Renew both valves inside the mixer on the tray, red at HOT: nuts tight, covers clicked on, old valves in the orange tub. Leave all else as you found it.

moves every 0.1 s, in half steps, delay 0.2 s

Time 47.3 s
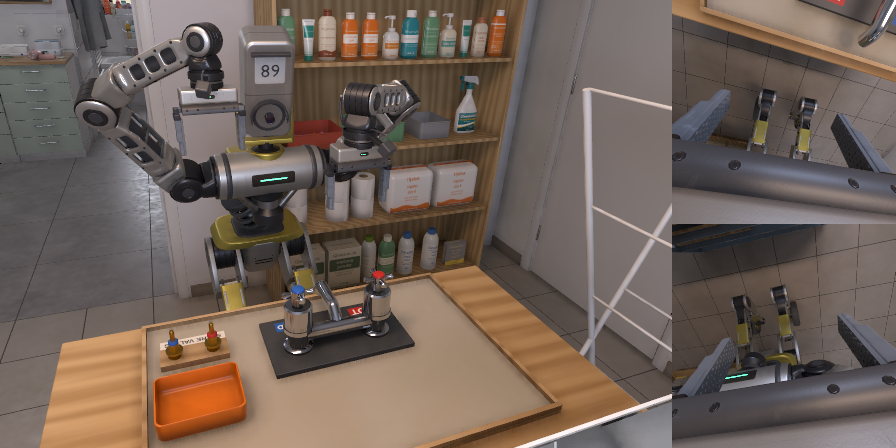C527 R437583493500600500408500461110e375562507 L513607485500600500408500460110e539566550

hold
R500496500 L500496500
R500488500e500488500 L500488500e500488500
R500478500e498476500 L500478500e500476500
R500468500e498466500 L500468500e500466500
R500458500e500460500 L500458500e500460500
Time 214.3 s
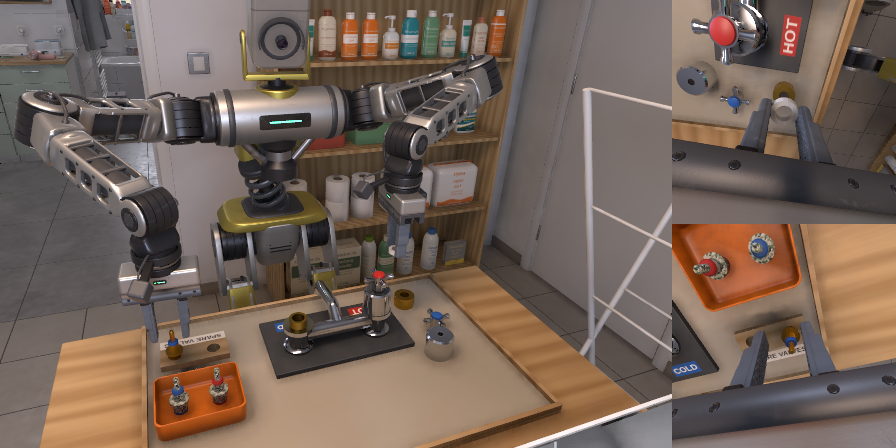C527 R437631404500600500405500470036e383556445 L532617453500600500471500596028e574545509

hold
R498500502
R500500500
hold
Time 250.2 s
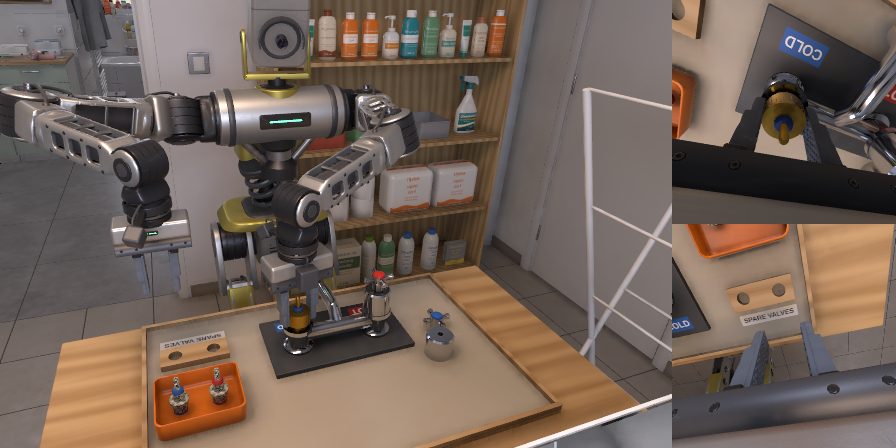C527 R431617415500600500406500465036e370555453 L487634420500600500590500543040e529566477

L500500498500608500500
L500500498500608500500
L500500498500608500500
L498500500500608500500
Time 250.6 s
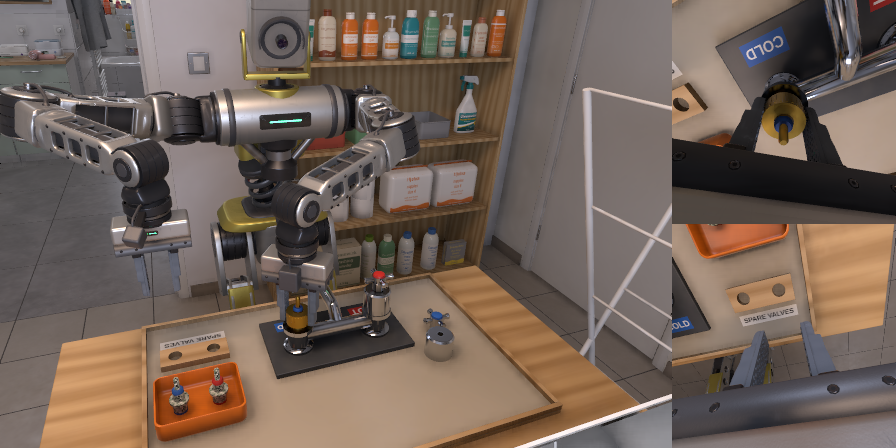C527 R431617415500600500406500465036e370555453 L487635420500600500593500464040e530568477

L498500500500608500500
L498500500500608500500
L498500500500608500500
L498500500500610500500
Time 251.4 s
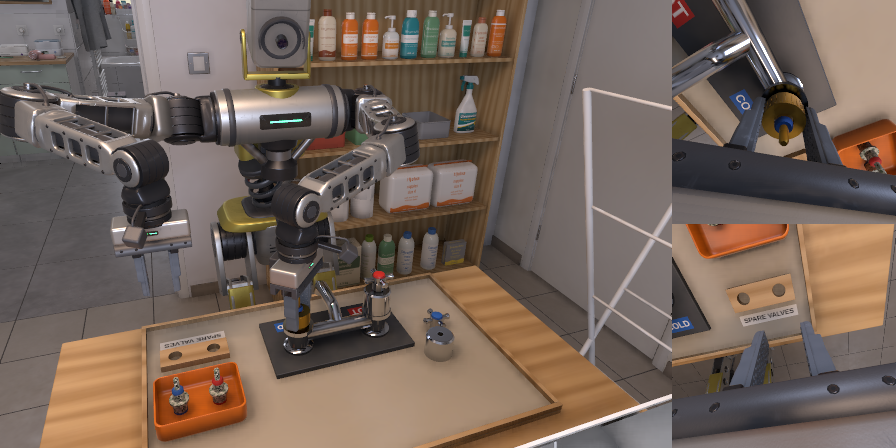C527 R431617415500600500406500465036e370555453 L487635420500600500458500409040e530570477

L500500500500604500500
L500500500500592500500
L500500500502574500500
L500500500500542500500
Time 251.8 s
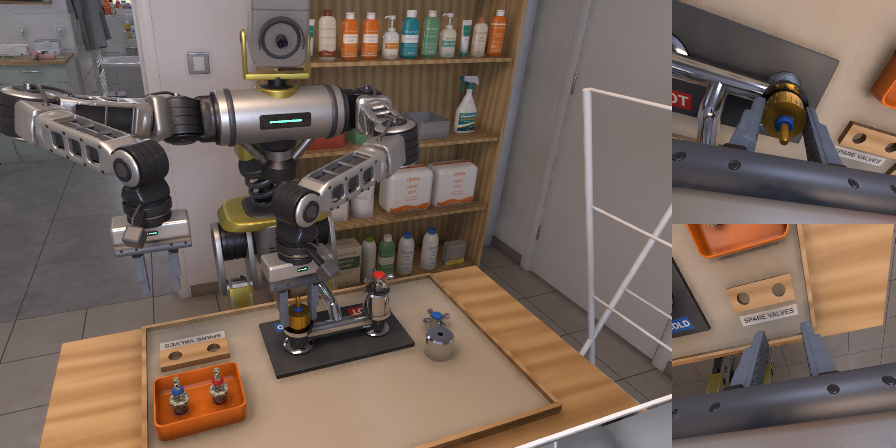C527 R431617415500600500406500465036e370555453 L487635420500600500406500465041e531571477

L500500500500516500500
hold
hold
L500500500500504500517
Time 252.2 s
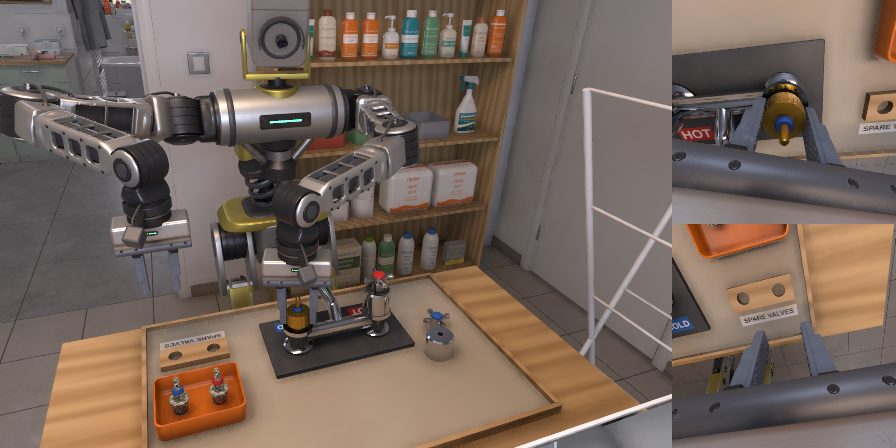C527 R431617415500600500406500465036e370555453 L487635420500600500400500497039e531571477

hold
hold
hold
L500496502
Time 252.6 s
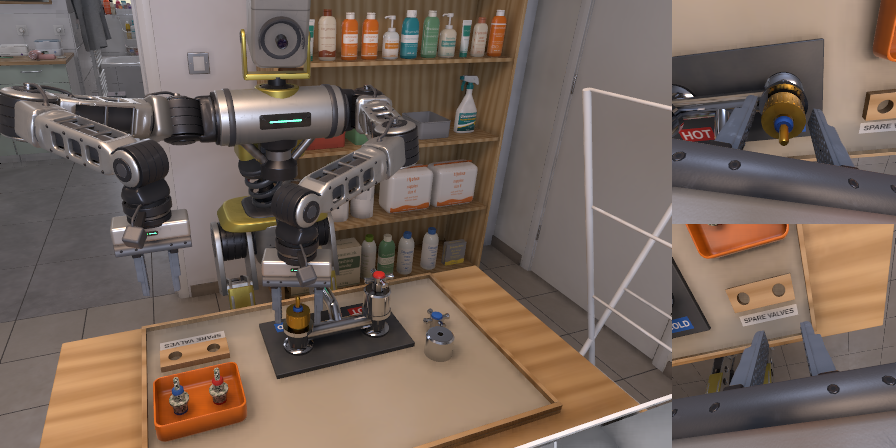C527 R431617415500600500406500465036e370555453 L487635420500600500400500498056e531571477

L500476502
L504452500
L522434498500496500500
L546430500500492500503
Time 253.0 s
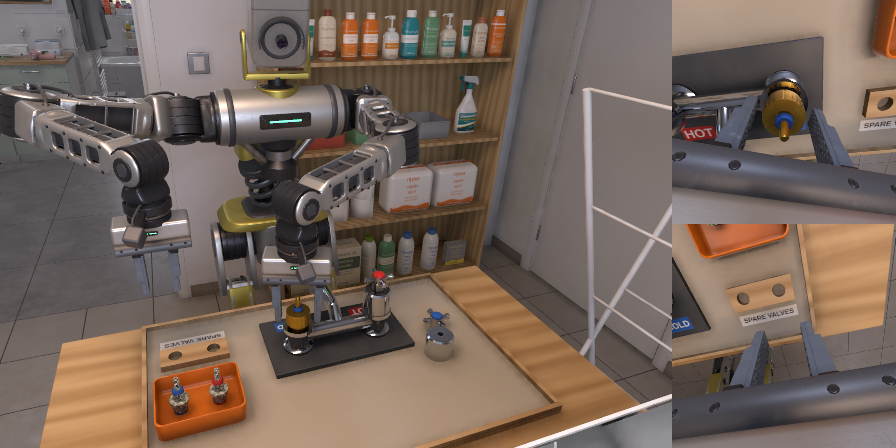C527 R431617415500600500406500465036e370555453 L487633420500600500400500499056e531570477

L572444502500490500500
L594466501500486500500
L604482502502484500500
L606490502502484500504e562488529
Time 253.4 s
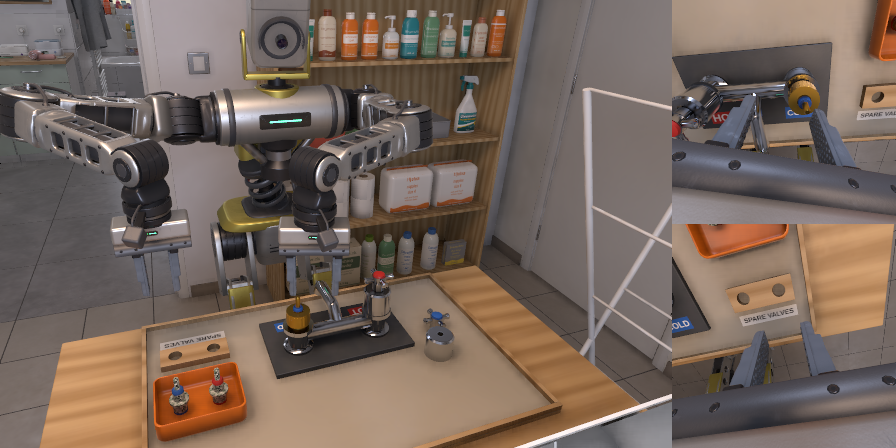C527 R431617415500600500406500465036e370555453 L496619420500600500400500494059e538563479

L602512502500484500500
L598534500500484500500
L592552501500486500500
L588560501500486500504
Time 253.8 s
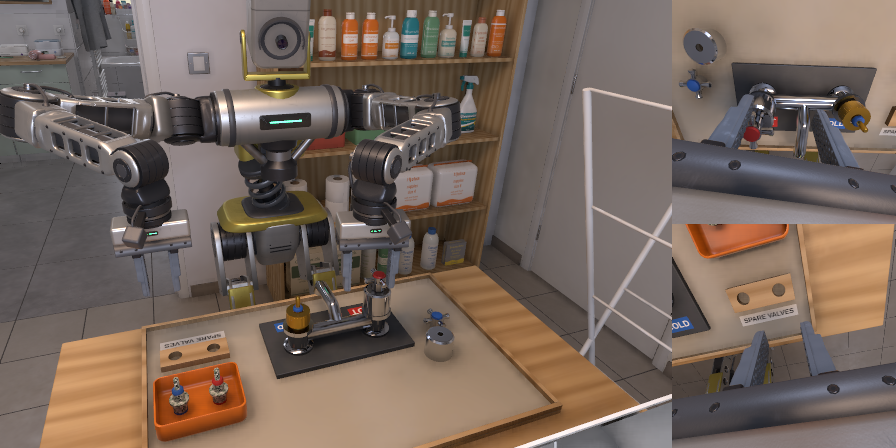C527 R431617415500600500406500465036e370555453 L519617421500600500402500482063e552561485

L586562501500486500500
L582560502500486498500
L566548501500490498500
L546532500500494500500
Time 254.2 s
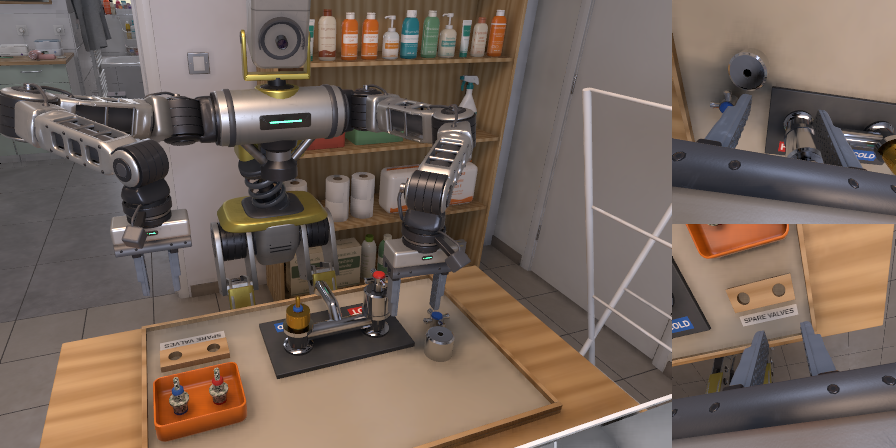C527 R431617415500600500406500465036e370555453 L539630421499600500404499471067e561568489

L522516500500496500500
L506506500
L500500500
hold
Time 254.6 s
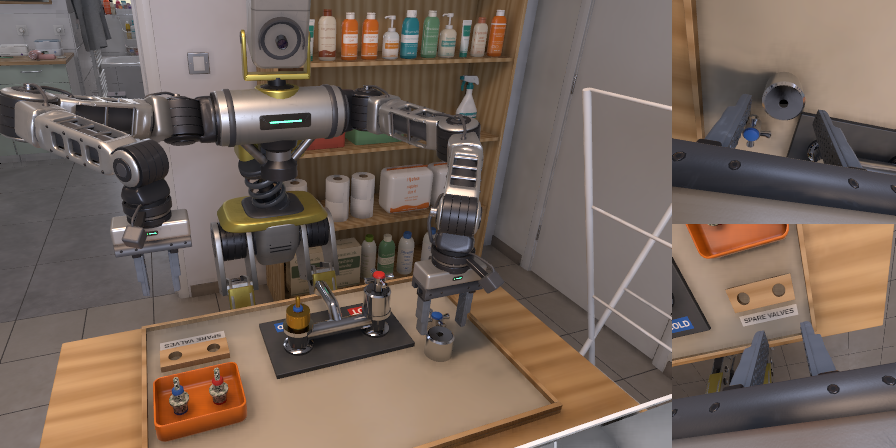C527 R431617415500600500406500465036e370555453 L550637421500600500406500466067e564572491

L500502500
L500516498
L500530498
L500542500
L500546502
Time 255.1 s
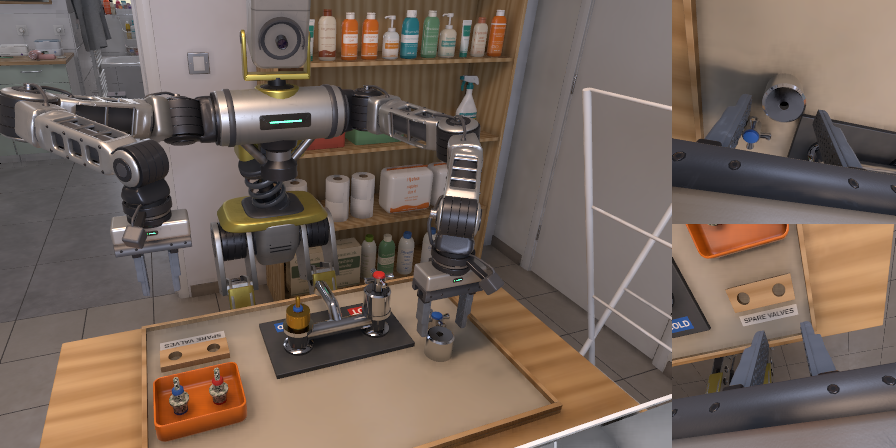C527 R431617415500600500406500465036e370555453 L550638421500600500406500465067e563573491

L498540500
L498530500
L500516500
hold
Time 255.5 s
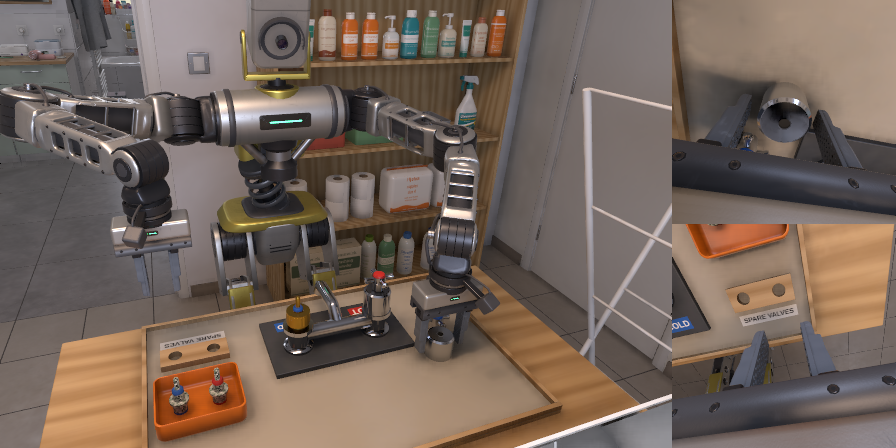C527 R431617415500600500406500465036e370555453 L550648421500600500406500465067e562578490

hold
L500498500500500500460
L500498500500500500460
L500500500500500500460
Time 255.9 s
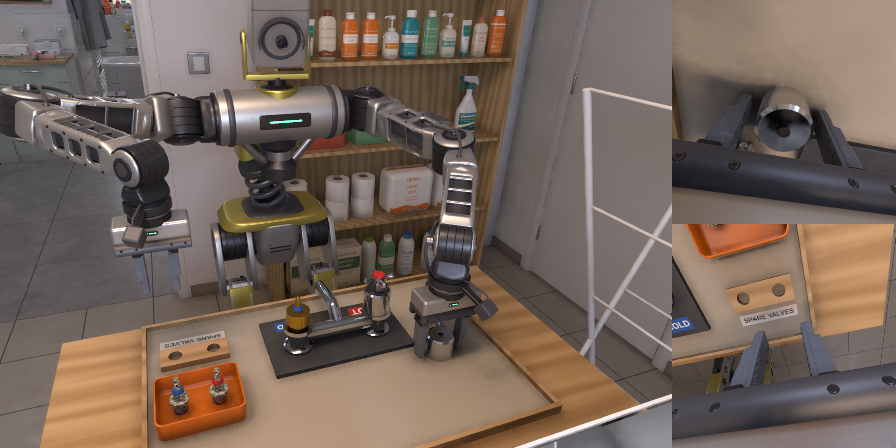C527 R431617415500600500406500465036e370555453 L550650421500600500406500465067e562579490

L500500500500500500490
L500500500500500500490
L500500500500500500490
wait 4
L494476500
L484450499
L470426498
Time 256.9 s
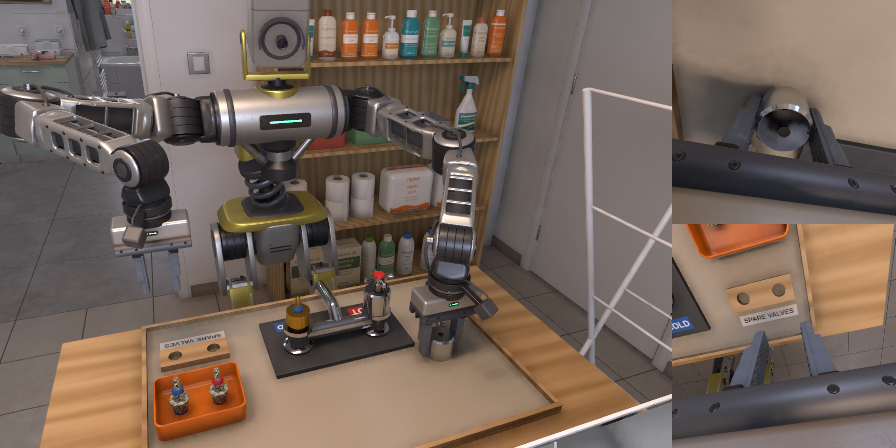C527 R431617415500600500406500465036e370555453 L550650421500600500406500465049e562579490

L456412499
L448406498
L442408499
L434418499
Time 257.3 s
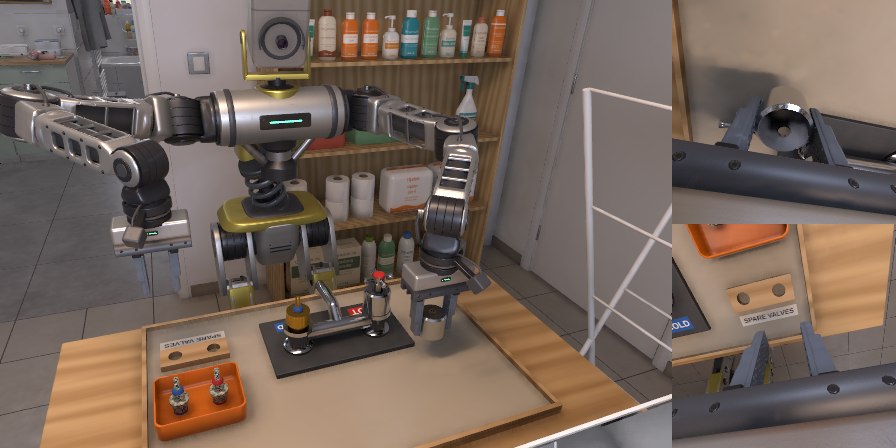C527 R431617415500600500406500465036e370555453 L544635421500600500406500465049e562571490

L424430500
L410456499e456468479
L398480498
L394498498
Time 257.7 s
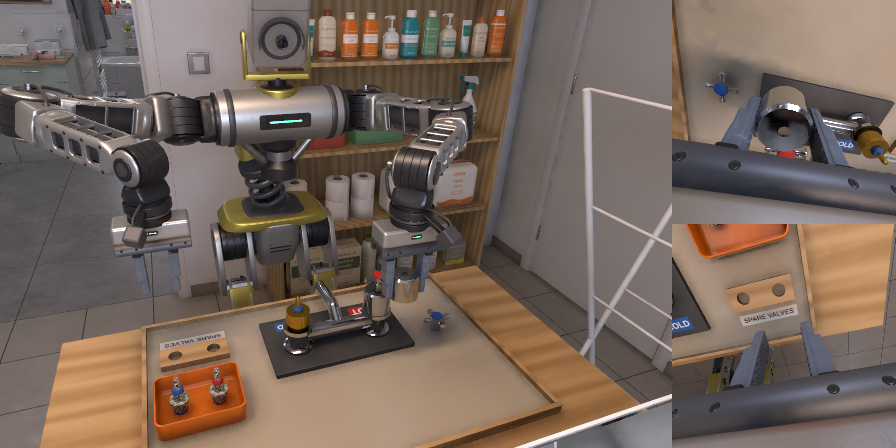C527 R431617415500600500406500465036e370555453 L529617421500600500406500465049e557562487

L392506499
L394510498
L398510498
L418508498
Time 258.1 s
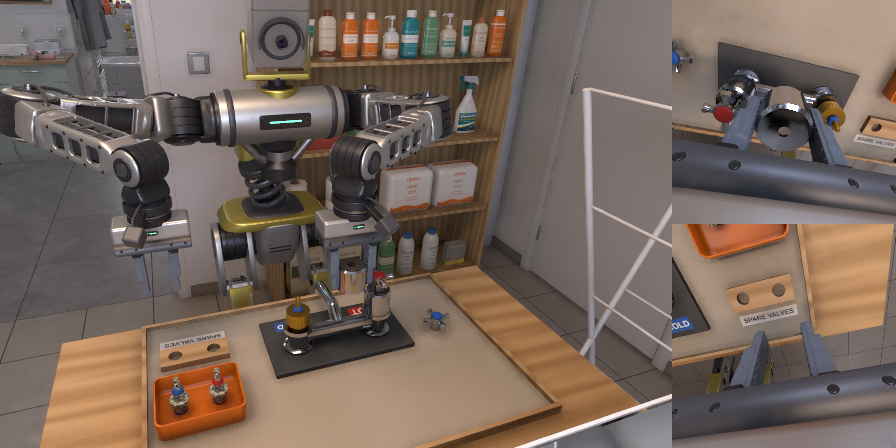C527 R431617415500600500406500465036e370555453 L506615420500600500406500465049e544560482

L442506501
L472502500
L492500499
hold
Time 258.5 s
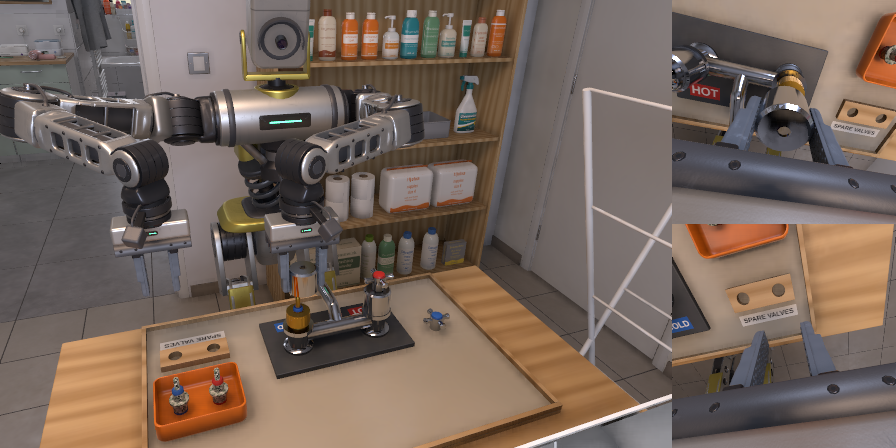C527 R431617415500600500406500465036e370555453 L489617420500600500406500465049e531561478

hold
L500518500
L500538500
L500548500
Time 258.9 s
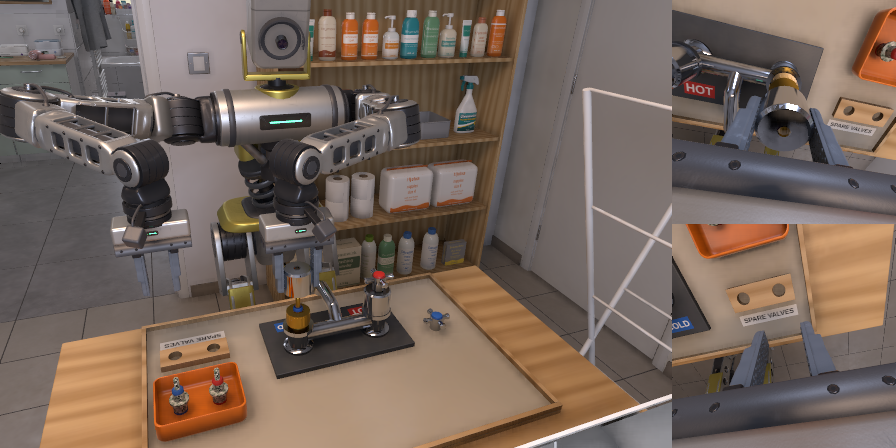C527 R431617415500600500406500465036e370555453 L487617420500600500406500465049e530561478

L500546500
L500538502
L500532500
L502532500
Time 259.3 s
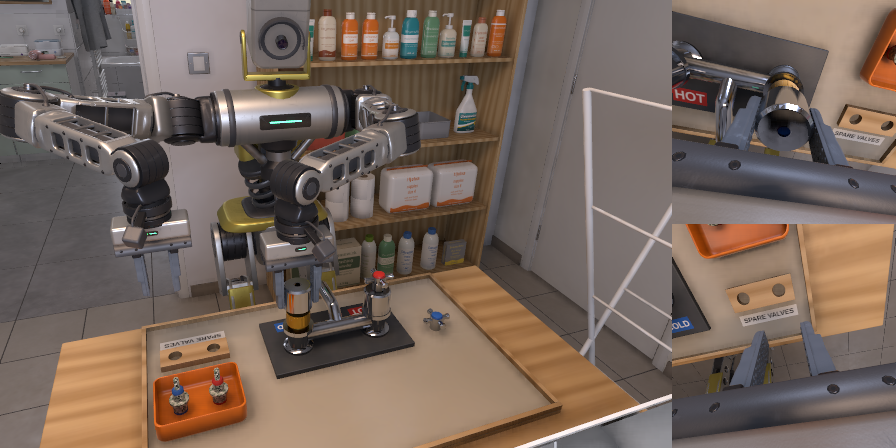C527 R431617415500600500406500465036e370555453 L487625420500600500406500465049e530566477

L500530500
L500526500
L500524500
L500522500
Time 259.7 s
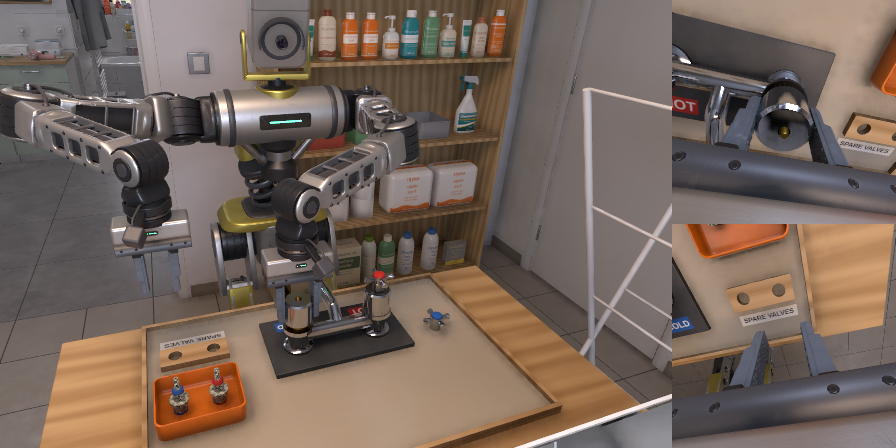C527 R431617415500600500406500465036e370555453 L487633420500600500406500465049e530570477

L500528500
L500528500
hold
hold
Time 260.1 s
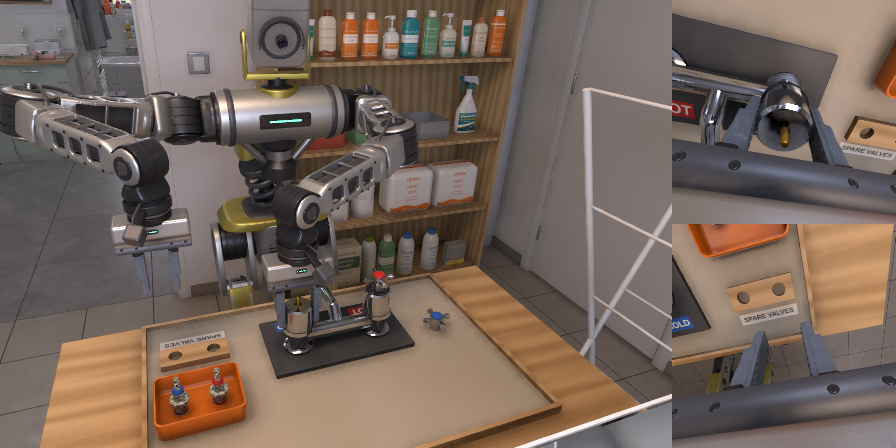C527 R431617416500600500406500465036e370555453 L487635420500600500406500465049e530571477

L500518500
L500512500
L500506500
L500502500
L500500500
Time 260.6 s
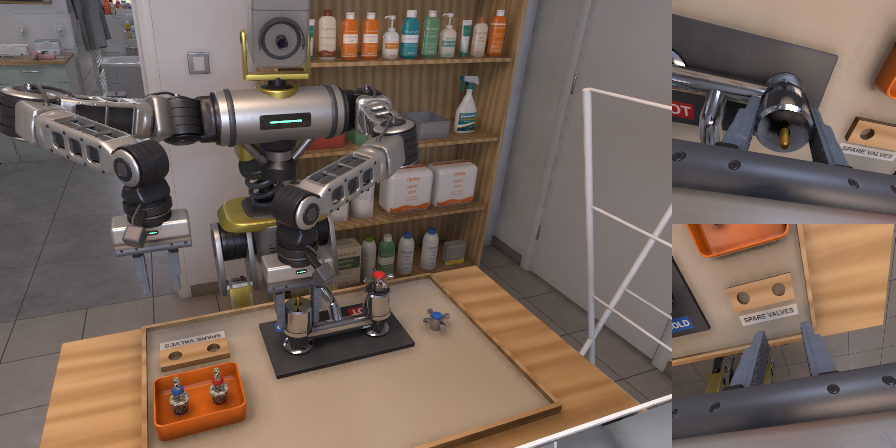C527 R431617415500600500406500465036e370555453 L487636420500600500406500465049e530571477

hold
L500498500
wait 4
L500498500502500500519
hold
hold
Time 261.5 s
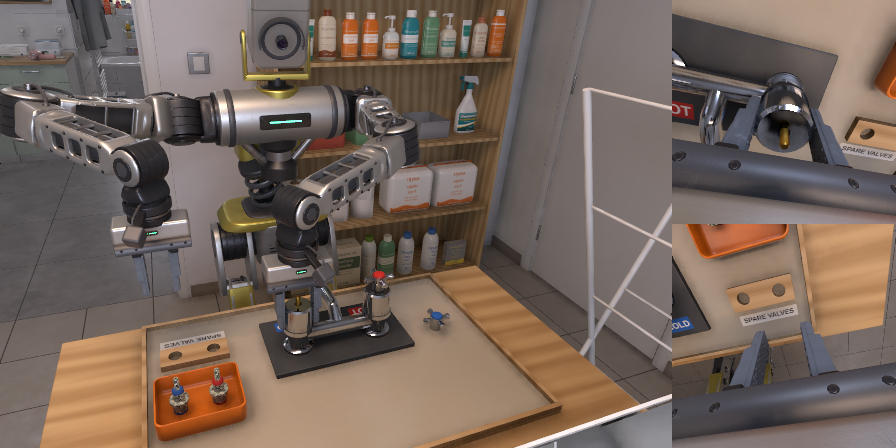C527 R431617415500600500406500465036e370555453 L487636420500600500406500465049e531571477

hold
L498488502
L500464502
L510438503
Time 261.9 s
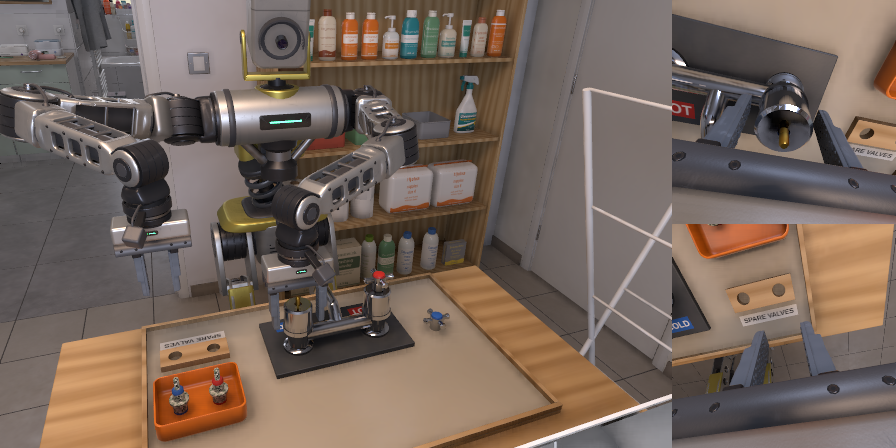C527 R431617415500600500406500465036e370555453 L487635420500600500406500465068e530571477

L527424508
L555430514
L582452524
L599472528500500500503
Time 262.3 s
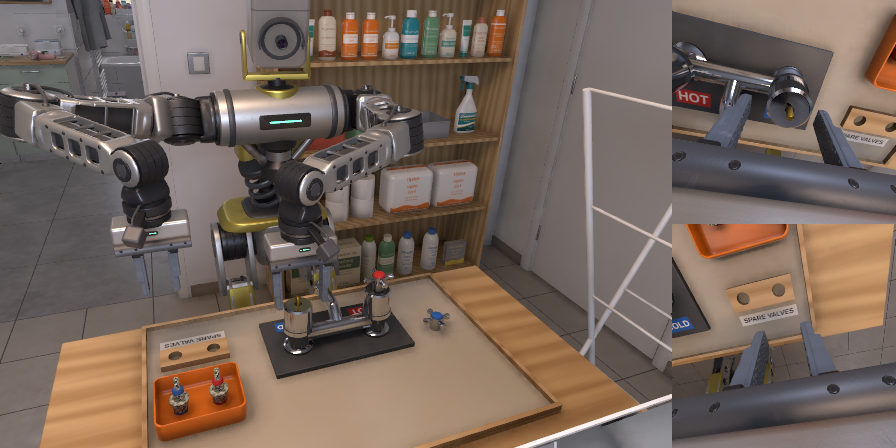C527 R431617415500600500406500465036e370555453 L490623421500600500406500465068e534564478

L605486530
L605494530
L605500530e576494548
L605500530e570492553
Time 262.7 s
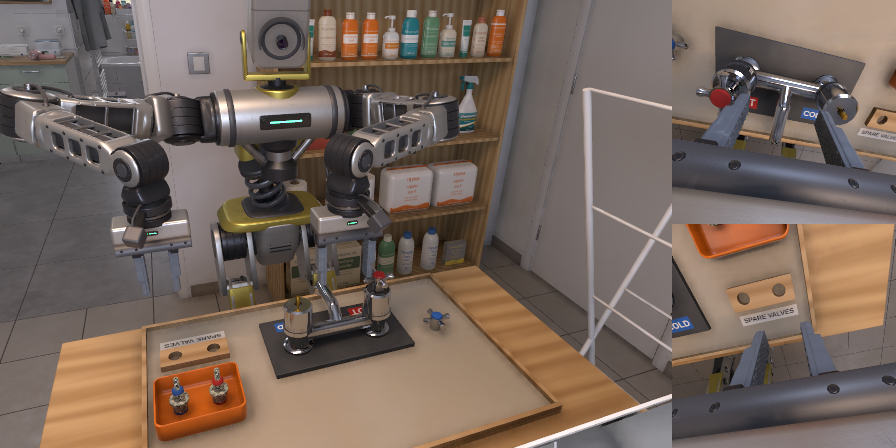C527 R431617415500600500406500465036e370555453 L510616427500600500406500465071e552560485

L605500530
L599516528500500500503
L588544525
L572570518
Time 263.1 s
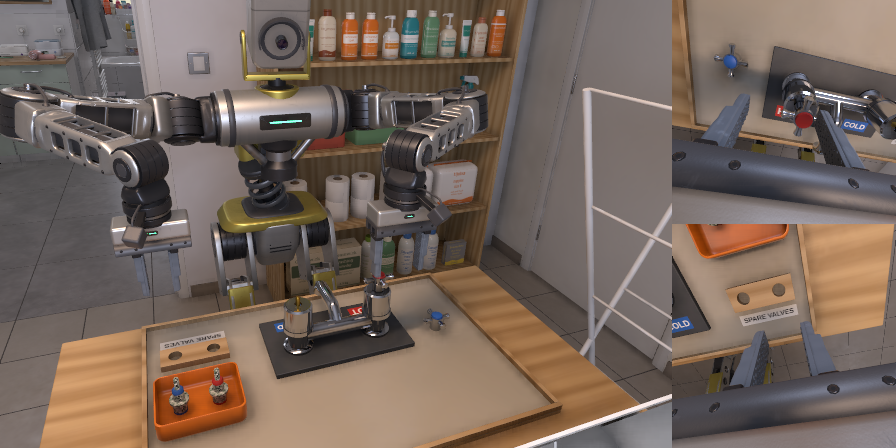C527 R431617415500600500406500465036e370555453 L533616433500600500406500465071e568559496

L549588514
L533586509
L523570506
L514544505
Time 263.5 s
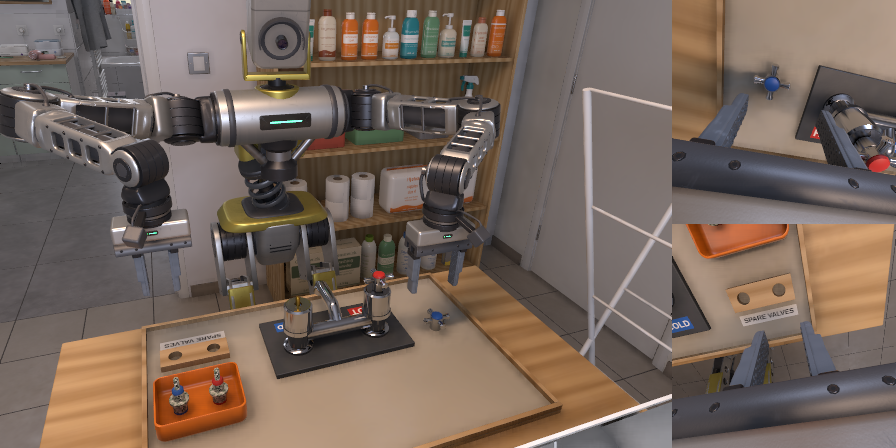C527 R431617415500600500406500465036e370555453 L549629438500600500406500465074e577566504

hold
L500502500
hold
hold
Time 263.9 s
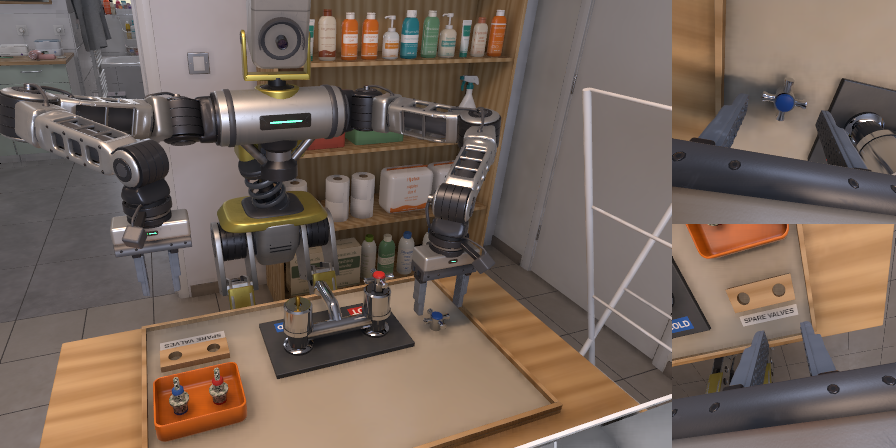C527 R431617415500600500406500465036e370555453 L552640439500600500406500465074e578571505

L500522498
L500542498
L500546500
L500538500
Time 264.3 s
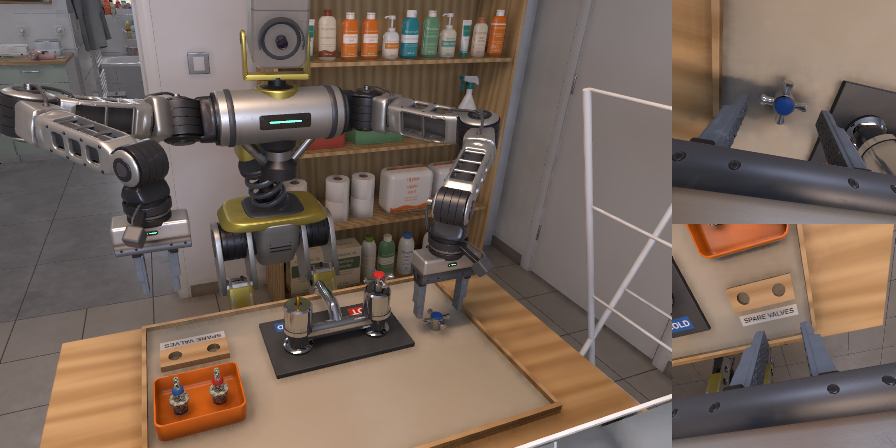C527 R431617415500600500406500465036e370555453 L552643439500600500406500465074e578572505

L500522500
hold
hold
L500500502500500500460
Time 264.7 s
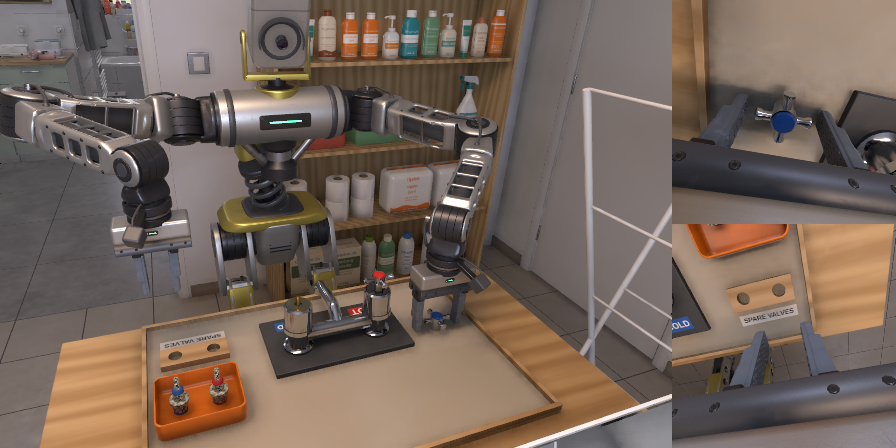C527 R431617415500600500406500465036e370555453 L552650439500600500406500465074e577576504

L500500500500500500460
L500500500500500500460
L500500500500500500490
L500500500500500500490
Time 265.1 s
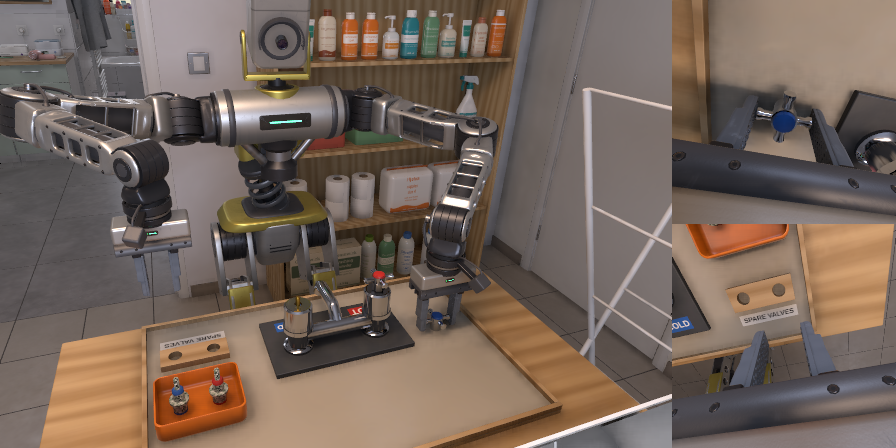C527 R431617415500600500406500465036e370555453 L552650439500600500406500465055e577576504

L500500500500500500490
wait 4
L496476500
L492450499
Re500500500 L486424495e498458496
L479408494
L469400490
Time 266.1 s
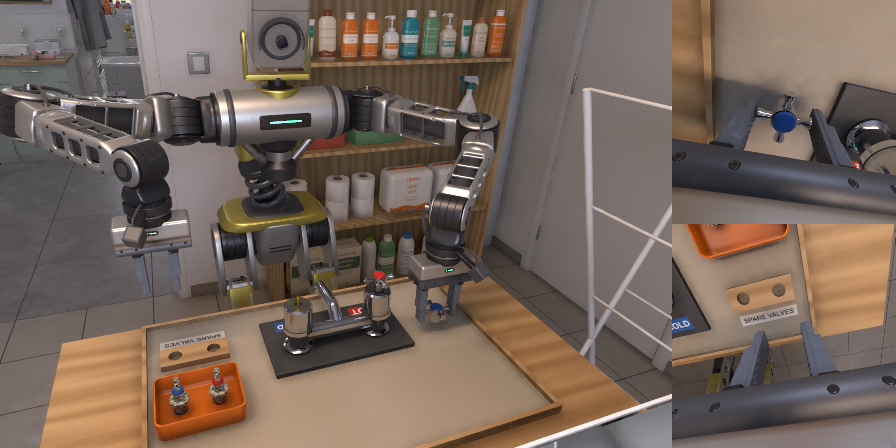C527 R431617415500600500406500465036e370555453 L551642438500600500406500465055e577573504

L461404489
L449414484
L434430481
L418460476
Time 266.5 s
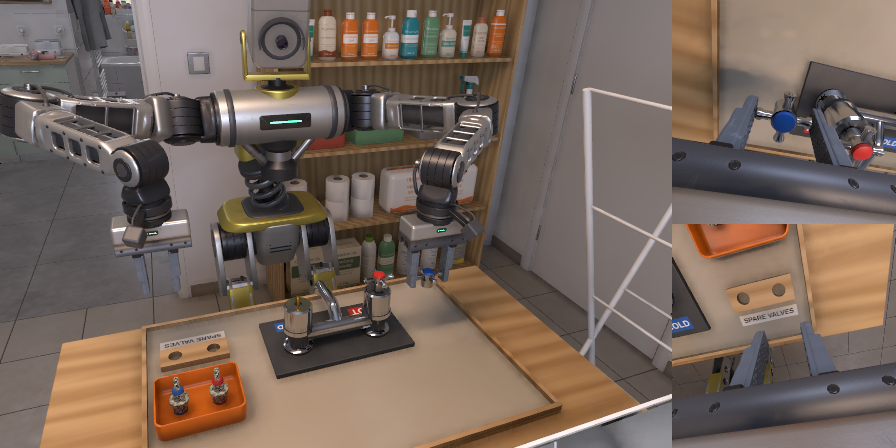C527 R431617415500600500406500465036e370555453 L545624437500600500406500465055e575563502

L406488473
L399500470
L397502470
L397502472
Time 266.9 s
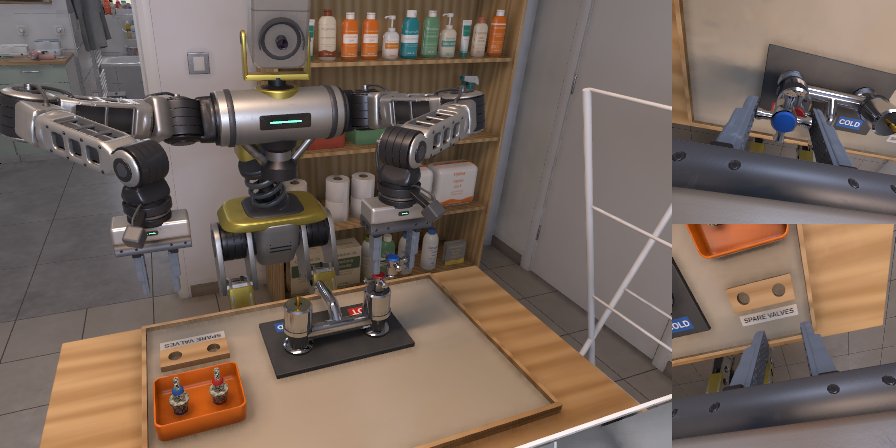C527 R431617415500600500406500465036e370555453 L525614431500600500406500465055e565559493

L399506472
L401508472e413504461
L405510471e411504469
L422510478e424504478
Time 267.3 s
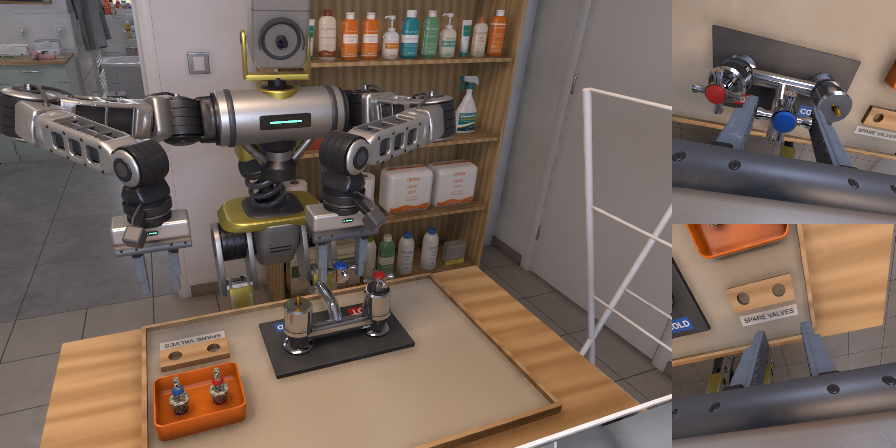C527 R431617415500600500406500465036e370555453 L502615425500600500406500465055e548560483

L445508486
L473502492
hold
hold
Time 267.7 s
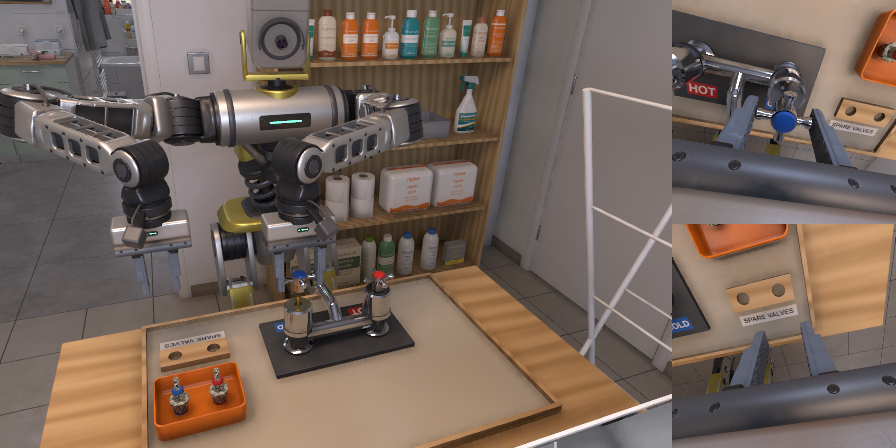C527 R431617415500600500406500465036e370555453 L487617420500600500406500465055e531561478

hold
L500510500
L500520500
L500524502
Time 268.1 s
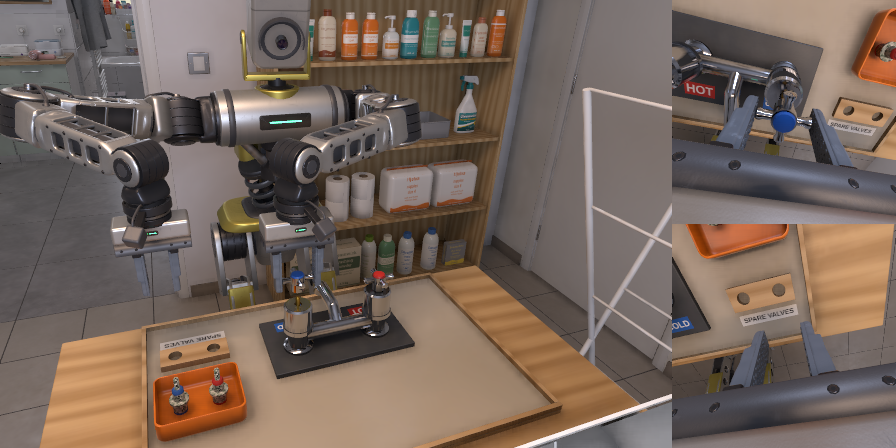C527 R431617415500600500406500465036e370555453 L487617420500600500406500465055e530561478

L500524500
L500522500
L500518500
L500510500
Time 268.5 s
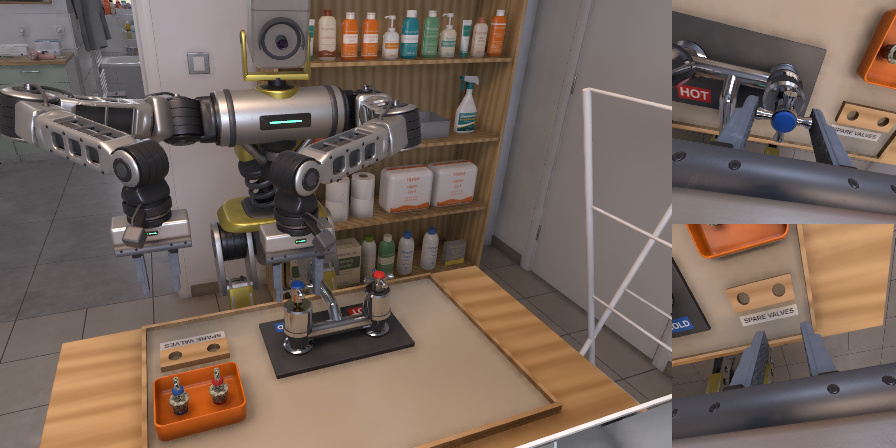C527 R431617415500600500406500465036e370555453 L487622420500600500406500465055e531563478

L500504500
hold
hold
R500500500500500500540 L500502500500500500519
R500500500500500500540
